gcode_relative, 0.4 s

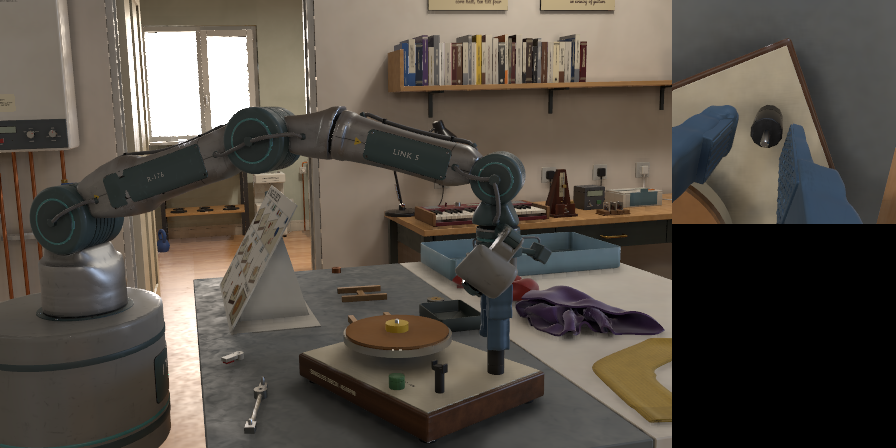R 696 -372 105, 0 -1 -100, -19 -98 1, 36. Base. Camera 293 -1330 460, 16 97 -16, 99 -17 -3

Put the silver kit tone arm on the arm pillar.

G91 G1 X-46.9 Y6.5 Z25.7 A-0.5 B-0.1 C12.7 S35.8
